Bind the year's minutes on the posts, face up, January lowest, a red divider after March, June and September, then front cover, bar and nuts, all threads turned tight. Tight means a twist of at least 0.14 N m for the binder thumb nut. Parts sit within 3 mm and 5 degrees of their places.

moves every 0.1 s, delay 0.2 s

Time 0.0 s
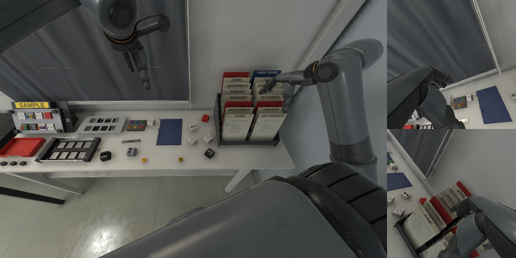C553 R579581351500600501463500593096t517487622i529606624m506607625r482607621e608592265 L459556349499600500536500407096t517513622i529394623m506393625r482393621e398526273 E479553

hold
B505500500
B518500500
B532500500
B538500500
B533500501
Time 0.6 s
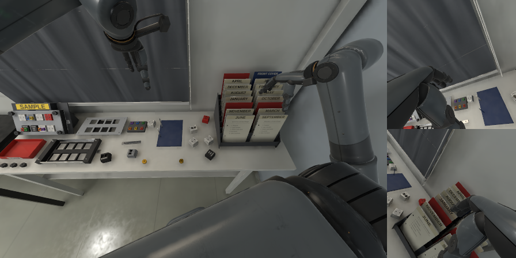C552 R579581352500600501463499593096t517487622i529606624m506607625r482607621e607593265 L459555350499600500536501407096t517513622i529394623m506393625r482393621e398526273 E479553

B518500500
B504500494
B499500480
B499500462
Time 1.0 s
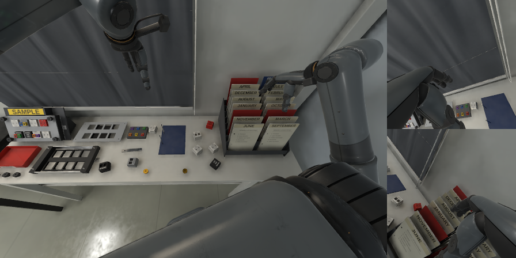C554 R579582350501600499463501593096t517487622i529606623m506607625r482607621e609592260 L459557349500600498537498407096t517513622i529394623m506393625r482393621e400525268 E479553

R504499495 L505497496 B499500445
R501503506 B499500435
R499504508 B500500431
L499502503 B501500430
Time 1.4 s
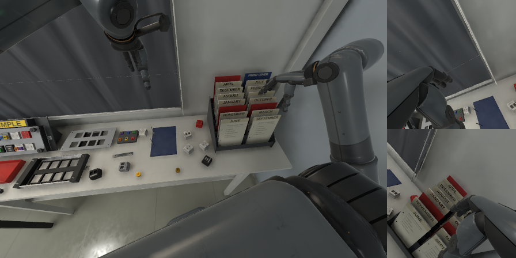C552 R579581351500600501463499593096t517487622i529606623m506607625r482607621e606593269 L459555350499600500536501407096t517513622i529394623m506393625r482393621e397526272 E479553

B501500433
B500500441
B499500452
R498500502 L497501501 B500500468
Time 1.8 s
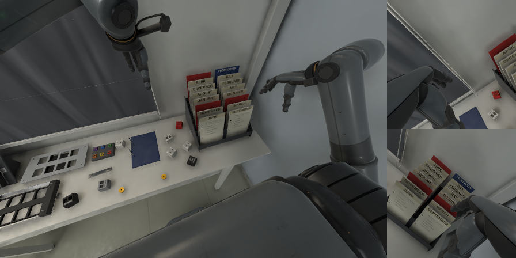C553 R579581351500600500463500593096t517487622i529606623m506607625r482607621e606593267 L459556350499600499536500407096t517513622i529394623m506393625r482393621e397526271 E479553

B500500485
R496500502 L496500500
R497499500 L497500499
hold
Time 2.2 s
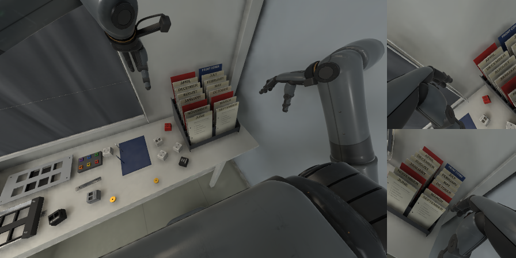C553 R579581351500600500463500593096t517487622i529606623m506607625r482607621e607593264 L459556349499600499536500407096t517513622i529394623m506393625r482393621e398525273 E479553

hold
hold
hold
hold
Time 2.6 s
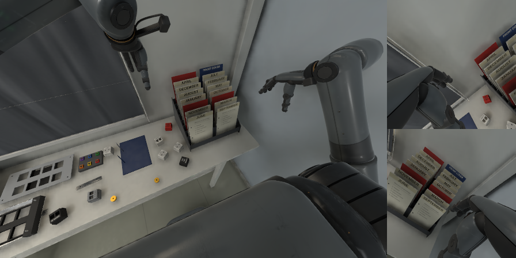C553 R579581351500600501463500593096t517487622i529606623m506607625r482607621e608592265 L459556349499600500536500407096t517513622i529394623m506393625r482393621e398526273 E479553

hold
L500499499
L500500500
E512499
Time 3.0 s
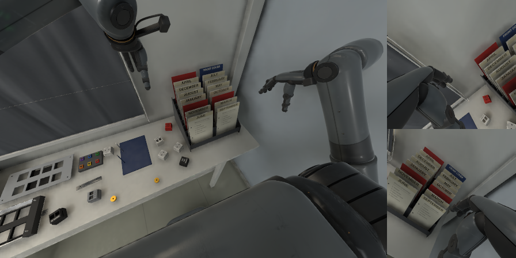C553 R579581351500600500463500593096t517487622i529606623m506607625r482607621e608592265 L459556349499600500536500407096t517513622i529394623m506393625r482393621e398526273 E479553

E537496
E564493
E579492
E571493
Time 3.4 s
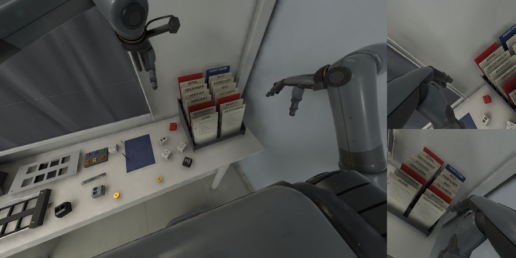C552 R589581344500600500471500596096t517487622i529606623m506607625r482607621e610593256 L469556352499600500529500404096t517513622i529394623m506393625r482393621e402526281 E483552

hold
hold
hold
hold
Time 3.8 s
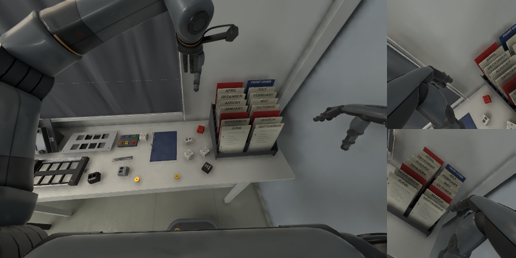C551 R616582315500600500498500600096t517487622i529606623m506607625r482607621e613593224 L503557356499600500502500400096t517513622i529394623m506393625r482393621e419526305 E499551

hold
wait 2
R496500504t500503501i500497501m500496500r500496500 Lt500497501i500503501m500504500r500504500
R491500509501500500500t500509502i499491501m500491500r501491500 Lt500491502i499509501m500509500r501510500
R484501517502500500500t500511501i499489501m500488500r501488500 Lt500489501i499511501m500512500r501512500
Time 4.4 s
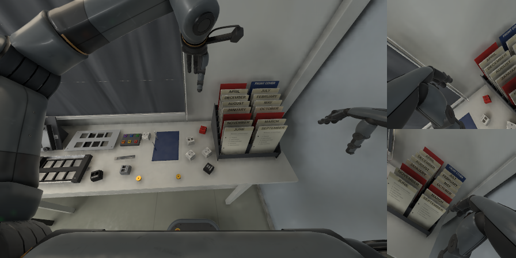C551 R617582314500600500500500600096t517487622i529606623m506607625r482607621e613593223 L504557356499600500500500400096t517513622i529394623m506393625r482393621e420526306 E500550

R477502524503499500500t500511501i499488500m500488500r501488500 Lt500489501i499512500m500512500r501512500
R471502531504499500500t500511500i499489500m500488500r501488500 Lt500489500i499511500m500512500r501512500
R467502535505499500500t500511500i499489500m500488500r501488500 Lt500489500i499511500m500512500r501512500
R465502536505499500500t500511500i499489500m500488500r501488500 Lt500489500i499511500m500512500r501512500
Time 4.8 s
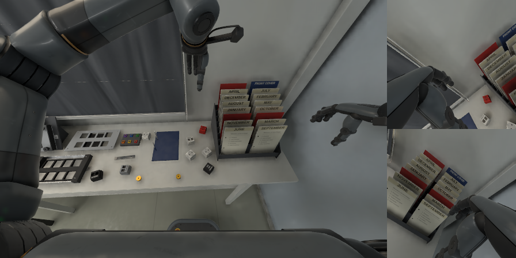C551 R611582321500600503499497600079t517499624i528593625m506594625r483594621e614592227 L504557356499600500500500400079t517501624i528407625m506406625r483406621e420526306 E500550

R465502537505500500500t500511500i499489500m500488500r501488500 Lt500490500i499511500m500512500r501512500
R466503536506500501500t500510500i499488500m500488500r501488500 Lt500490500i499512500m500512500r501512500
R467503535506499501500t500509500i499488500m500488500r501488500 Lt500491500i499512500m500512500r501512500
R466502536505499500500t500509500i499487500m500488500r501488500 Lt500491500m500510500r500505500
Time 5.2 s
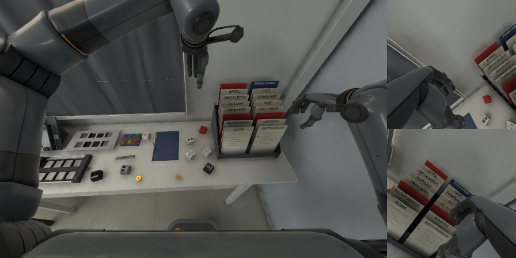C551 R596583336500600509498491600050t517512624i526579625m506579625r485578621e616590237 L504557356499600500500500400051t517488624i526421625m506421625r485422621e420526306 E500550

R465502537505499500500t500510500i499494500m500495500r500494500 Lt500490500i499506500m500505500r500505500
R464503537506499501500m500498500r500496500 Lt500497499i500504499r500503500
R465503537506499501500t500508498i499494498m500496499 Lt501487497i499510498m500505499r500503500
R465502537505500501500t500501500i500498500m500497500 Lt500496500i500501500m500501500
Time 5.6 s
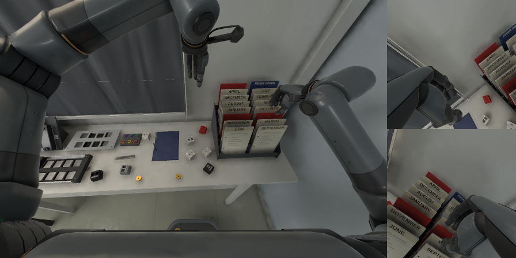C551 R581584352500599516497484599025t517524624i525564625m506565625r486564621e616588250 L504557356499600500500500400027t517477624i525433625m506434625r486432621e420526306 E500550

R466502536505500501500t500503500i500498500m500499500 Lt500493498i500503499m500502499
R468502533505499500500t501512497i500494498m500498499 Lt499503501i500496501m500499500
R473502528504499500500t500501500i500501500m500499500 Lt499502501
R481501520503499500500t500498501m500500501
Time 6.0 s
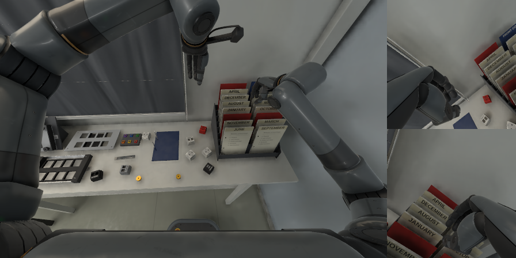C551 R566585368499597523497477597017t517529624i525562625m506563625r486563621e610588266 L504557356499600500500500400015t517469623i525438624m506436624r486435621e420526306 E500550

R489501512
R495501505502500501500m500501500
hold
R500500499
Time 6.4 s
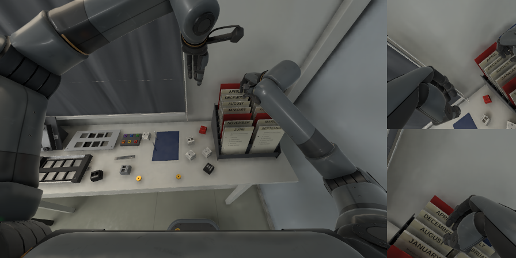C551 R558586377499596527495473596015t517531624i525562625m506562625r486563621e605588274 L505557356499600500500500400019t517471624i525436625m506436624r486435621e421526306 E500550

hold
hold
L501500499499500499500
L505502496498499496500
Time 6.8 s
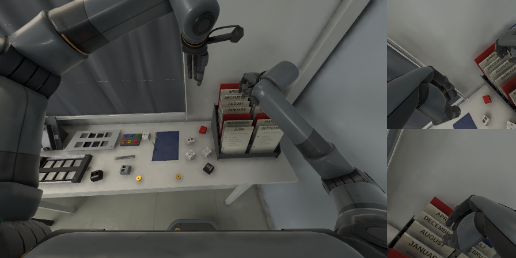C551 R557586378498596528495472596016t517531624i525563625m506563625r486563621e604589274 L504557356499600500500500400019t517471624i525436625m506436624r486435621e420526306 E500550

L509504492496499492500
L514505489493498487500
L517506486490497483500e496512501
L521505481487496479500e493514500
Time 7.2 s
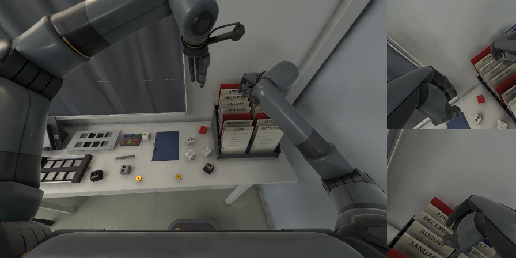C551 R557586378498596528495472596016t517531624i525563625m506563625r486563621e604589274 L508558353508600495501495400019t517471624i525436625m506436624r486435621e420528306 E500550

L525502477484494475500e492519500
L526497474480491471500e492524500
L526491473476489468500e491528499
L525483472471487466500e489528497
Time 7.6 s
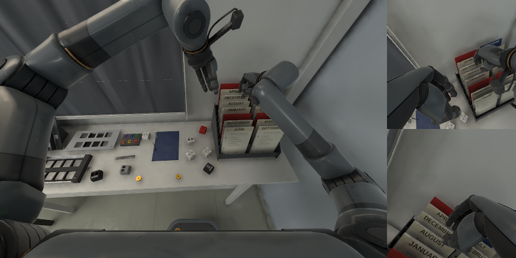C551 R557586378498596528495472596016t517531624i525563625m506563625r486563621e604589274 L519559344541588478504474404019t516471624i525436625m506436624r486435621e418534307 E500550

L520475473466486465500e488529495
L515466476460485463500e488535493
L507458482454483463500e488537491
L498452490448483463500e487537488
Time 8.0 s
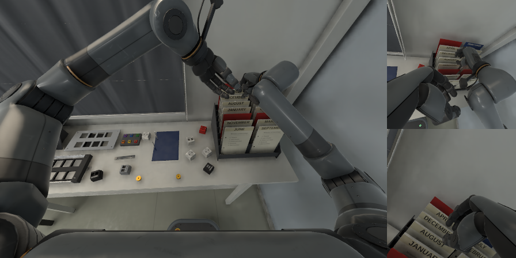C551 R557586378498596528495472596016t517531624i525563625m506563625r486563621e604589274 L530549332582541460498433426019t516471624i525435625m506436624r486435621e413546306 E500550

L487450499444484464500e486536485
L475450510439486464500e485539481
L463455520435488464500e487540478
L453463528432492464500e487539475
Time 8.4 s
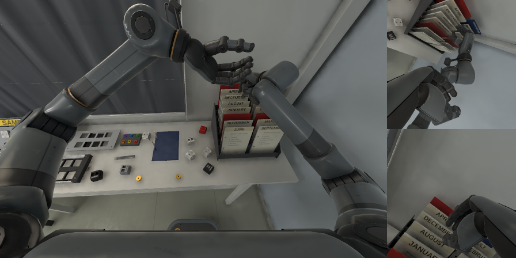C551 R557586378498596528495472596016t517531624i525563625m506563625r486563621e604589274 L529525329592465483463408489019t516471624i525435625m506436624r486435621e408561301 E500550

L444472534429495463500
L438484538428498462500
L434496539427501459500
L437509535429503458500
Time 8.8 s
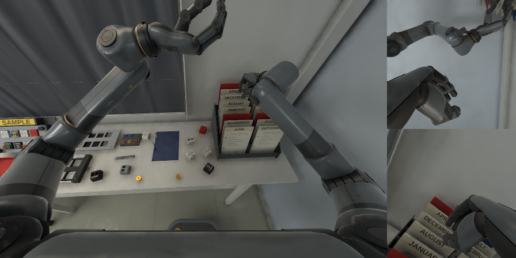C551 R557586378498596528495472596016t517531624i525563625m506563625r486563621e604589274 L506510345562439550423467555019t516471624i525435625m506436624r486435621e402576291 E500550

L446521529433503459500
L457532521438503462500
L467543515440504465500
L477555510440505466500e496516471
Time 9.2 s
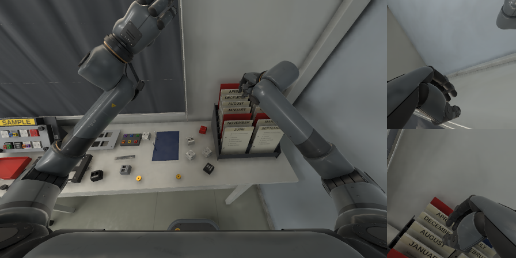C551 R557586378498596528495472596016t517531624i525563625m506563625r486563621e605589274 L481517360541488591438569537019t516471624i525435625m506436624r486435621e397588276 E500550

L486567506440505467500
L492575501440505469500
L496576496443504470500
L499573491446503471500
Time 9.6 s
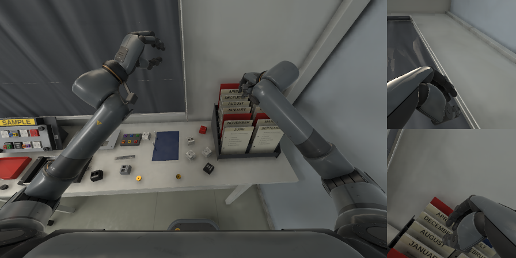C551 R557586378498596528495472596016t517531624i525563625m506563625r486563621e604589274 L472544364556542572482590462019t516471624i525435625m506436624r486435621e394595264 E500550

L500568488450502473500
L501560486455500477500e498504481
L502554484459499479500e498503483
L502546482464499481500e499503484
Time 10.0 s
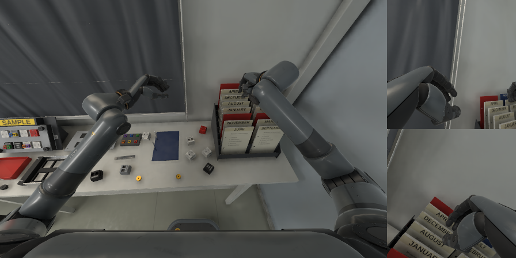C551 R557586378498596528495472596016t517531624i525563625m506563625r486563621e604589274 L472576358580553529508537408019t516471624i525435625m506436624r486435621e394600253 E500550

L502539482468499483500e499502486
L502532484472499486500
L502526486477499489500
L502519488482499492500
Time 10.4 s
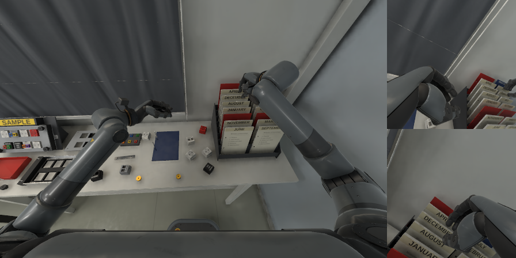C551 R557586378498596528495472596016t517531624i525563625m506563625r486563621e604589274 L474594349593537506513483402019t516471624i525435625m506436624r486435621e394601245 E500550

L502513491487499495500
L501507494492499497500
hold
L500500500
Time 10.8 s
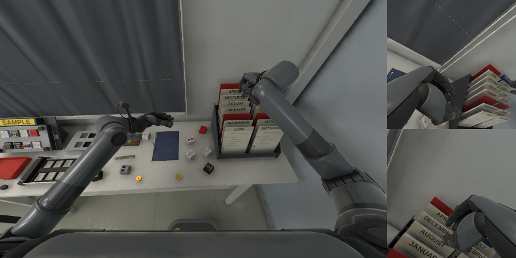C551 R557586378498596528495472596016t517531624i525563625m506563625r486563621e604589274 L475601344596527500511458410019t516471624i525435625m506436624r486435621e394602242 E500550

hold
L500500500
hold
R500504500 L500500502
R500509500 L500500507
R500515501 L500500514
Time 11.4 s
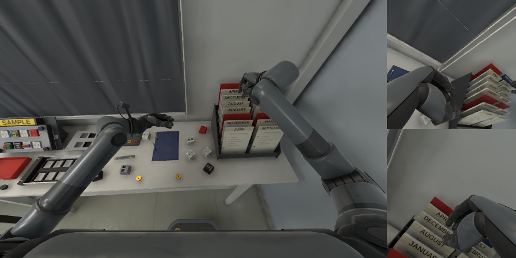C551 R557586378498596528495472596016t517531624i525563625m506563625r486563621e604589274 L475602344596527499511457411019t516471624i525435625m506436624r486435621e394602241 E500550

R500518501 L499501520
R500521501 L498501524
R500521501 L498501526500500499500
R500521501499500499500 L499500521
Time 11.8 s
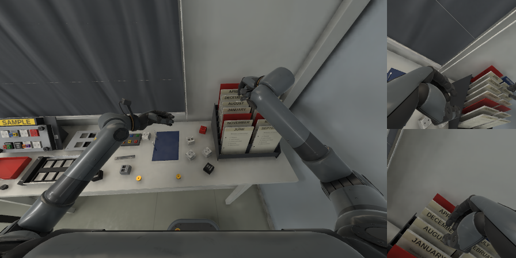C551 R557592378498596528495472596016t517531624i525563625m506563625r486563621e604591272 L474602350596527499511457411019t516471624i525435625m506436624r486435621e395602247 E500550

R499520501 L499500514500500500500
R500520500500500500500 L499500507
R500521500 L500500502
R500520499
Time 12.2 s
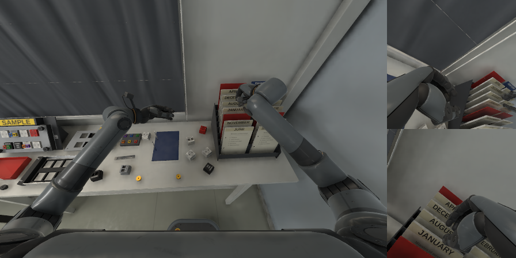C551 R557601378499596527495473596016t517531624i525563625m506563625r486563621e603594269 L474602358597526499511457411019t516471624i525435625m506436624r486435621e397602254 E500550

R500518498
R500514498497500500500
R500508498493500499500t500502500i500499500m500499500r500498500
R500503498490500499500t500506500i500495500m500495500r501494500
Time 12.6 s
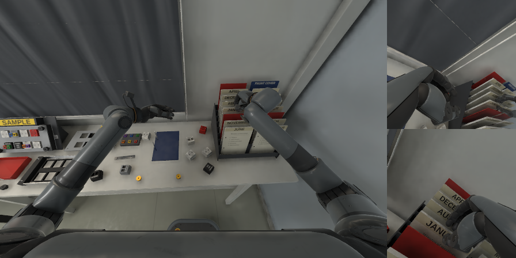C551 R557609378499596527495473596016t517531624i525563625m506563625r486563621e602597267 L474602359597526499511457411019t516471624i525435625m506436624r486435621e397602255 E500550

R500501499487500500500
R500500499488500500500t500506500i500495500m500495500r501494499
R499499499490500499500t500506500i500495500m500495500
R499499498493500499500t500500499i500495500m500495500r500499500
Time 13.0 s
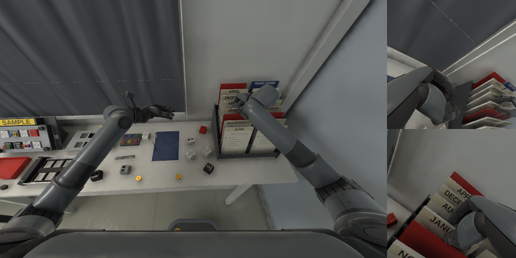C551 R557612377500599513495487599008t517535624i525559625m506559625r486558622e602594271 L474602359597526499511457411019t516471624i525435625m506436624r486435621e397602255 E500550

Rt500504498i500498499m500499499r500499500
Rt502518493i499492496m500497497r500498499
Rt504530487i499487494m500494496r500496498
R501496501t505534484i499483492m500491496r500495498
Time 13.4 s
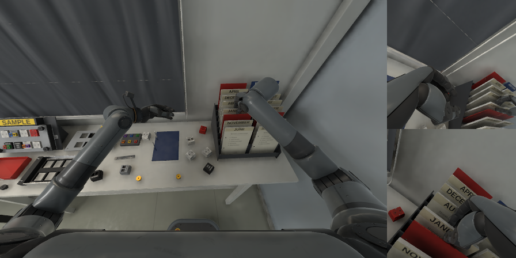C551 R557612376500600503495497600004t517535624i524555625m506555625r487556621e601592275 L474602359597526499511457411019t516471624i525435625m506436624r486435621e397602255 E500550

R500491501499500500500i499482492m500491496
R500482502t505531485
R499473503498500500500
R499463504498500500500
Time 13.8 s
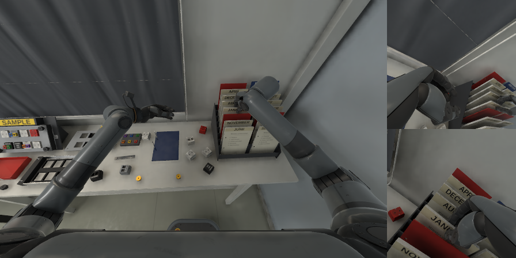C551 R557610376500600502495498600000t517540623i524556625m506556624r487556621e600592276 L474602359597526499511457411019t516471624i525435625m506436624r486435621e397602255 E500550

R500456505498500500500
R500452505
R499448505
R499447504
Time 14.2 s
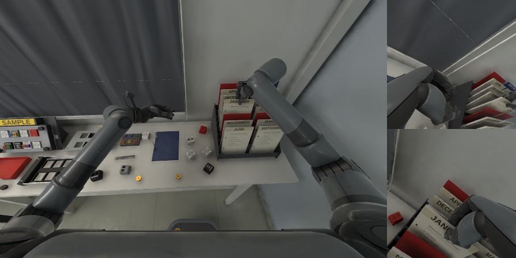C551 R557596378500600500495500600000t517540623i524556625m506556624r487555621e600586282 L474602359597526499511457411019t516471624i525435625m506436624r486435621e397602255 E500550

R499447504
R496452503500500501500
R492459502499500501500
R484471499497500502500
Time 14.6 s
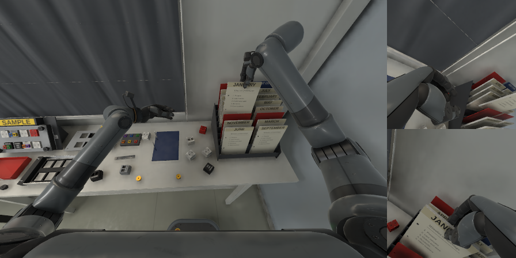C551 R557573380500600499495501600000t517539623i524556625m506555624r487555621e597576291 L474602359597526499511457411019t516471624i525435625m506436624r486435621e397602255 E500550

R475485496495500504500
R465499493492501505500
R457509490490501506500e483498510
R453514489489501507500e491493507
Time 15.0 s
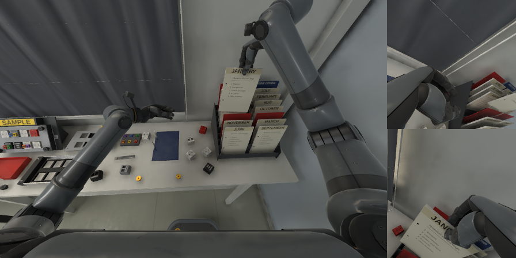C551 R550561380497600495495504600000t517539623i524556625m506555624r487555620e592568298 L474602359597526499511457411019t516471624i525435625m506436624r486435621e397602255 E500550

R453515488489501507500e494490506
R456517488490501507500e488497507
R457520489490501507500e482507506
R461526491491501507500i498481491e481514504
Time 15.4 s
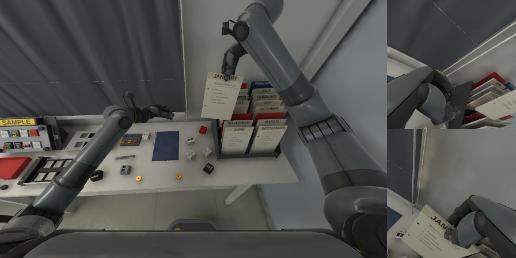C551 R530566375487597480496520598000t517539623i524556625m506555624r487554620e587566302 L474602359597526499511457411019t516471624i525435625m506436624r486435621e397602255 E500550

R465532491492500506500e484517501
R472534493493500505500
R478532494494501504500
R484525495496501503500
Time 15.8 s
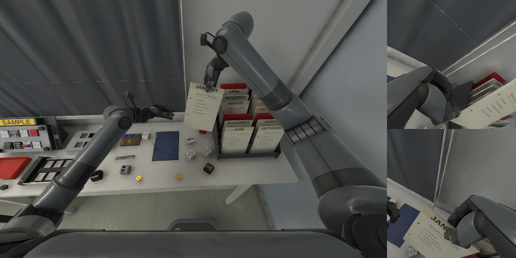C551 R513577370478592467494532594000t517539623i524556624m506555624r487554620e579571304 L474602359597526499511457411019t516471624i525435625m506436624r486435621e397602255 E500550

R490516497498500502500
R495508498
hold
R500500500
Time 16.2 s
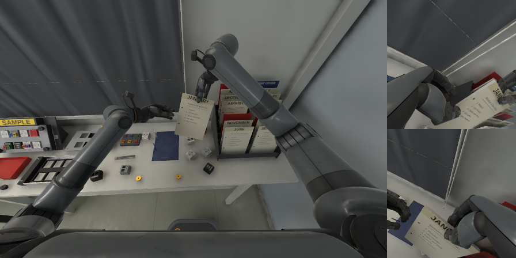C551 R505588368474588461493538592000t517539623i524556624m506555624r487554620e576576303 L474602359597526499511457411019t516471624i525435625m506436624r486435621e397602255 E500550

hold
hold
L502502502501501500500
L506504504502503499500
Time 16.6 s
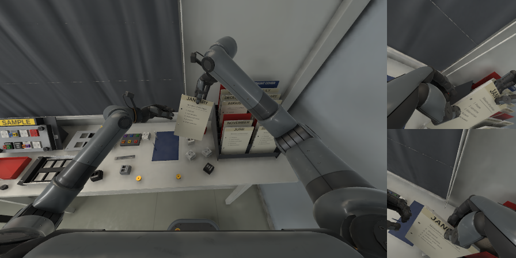C551 R505589368474588461493538592000t517539623i524556624m506555624r487554620e576577303 L474602359597526499511457411019t516471624i525435625m506436624r486435621e397602255 E500550

L513505505502503499500
L518505504502503499500t500498500i500502500r500502500
L519505502t500494500i499505500m500504500r500505500
L516504500i499506500r500505500
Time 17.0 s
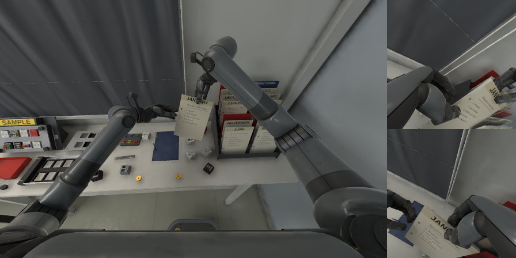C551 R505589368474588461493538592000t517539623i524556624m506555624r487554620e576577303 L478604361597525496507459409019t516471624i525435625m506436624r486435621e399602257 E500550

L510503498t500495500i499506500m500504500r500506500
L504500498t500495500i499506500m500504500r500506500
Lt500495500i499506500m500504501r501506500
Rt504529486i499483492m500493496r500498499 L500500500t500499500i500503500m500504501r501506500
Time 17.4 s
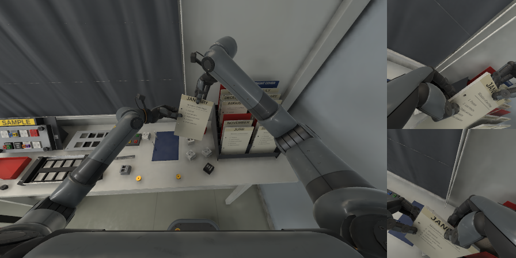C551 R505589368474588461493538592000t517539623i524556624m506555624r487554620e576577303 L483606361597525495506459409007t517464624i524442625m506440624r486442621e402604259 E500550

Rt502514495i499492497m500497499r500499500 Lt501500499i500501499m500505500r500501499
Rt500499500i500501500m500501500r500501500 Lt501495498i500504498m500501499r500502499
Rm500501500r500501500 Lt502481494i499511497m500503498r500503499
Rt500499500i500502500m500502500r500502500 Lt504470488i499517494m500506496r500504499
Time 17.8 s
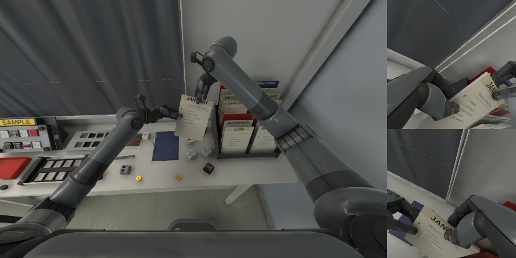C551 R505589368474588461493538592001t517538624i524556624m506555624r487554620e576577303 L484606361597525495506459409004t517465624i524445625m506445625r487445621e402604259 E500550

Rt500499500i500502500m500502500r500502500 Lt505465483i498520491m500509495r500506497
Rt500497500i500504500m500504500r500504500 Li498521490m500509495r501507497
Rt500494500i501506500m500505500r499506500
Rt500495500i500504500 Lr500505498
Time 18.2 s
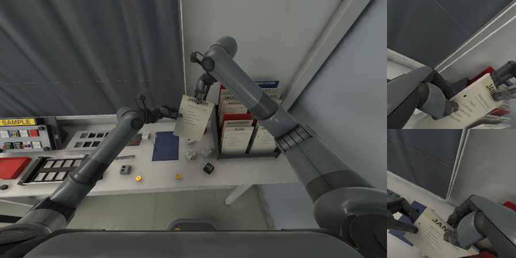C551 R505589368474588461493538592006t517536624i525559625m506558624r487557620e576577303 L484606361597525495506459409000t516462624i524446625m506445624r487446621e402604259 E500550

Lm500508496
Rt500499500i500499500m500501500
R501497500
R502494502
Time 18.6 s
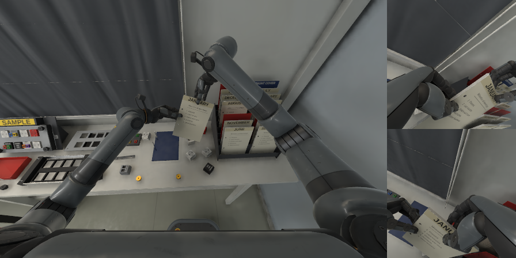C551 R505589368474588461493538592016t517531624i525564625m506563624r486562620e576577303 L484606361597525495506459409000t516462624i524446625m506446624r487446621e402604259 E500550

R505489505
R509485508501500500500m500499500
R518485511503500499500 L498501500499500500500
R528487512505500498500 L495503500497499499500
